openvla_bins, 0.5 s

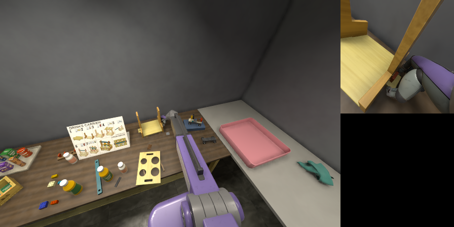R -81 106 1172, -18 79 58, -52 -58 63, 19, tips 23 18 122, 15 73 123, 7 32 70, -8 29 64, -17 31 57. Base. Camera 897, 0 -74 -67

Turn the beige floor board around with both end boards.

113 119 139 129 86 89 12 126 128 127 128 128 128 128 128 128 128 128 128 128 128 128 128 128 128
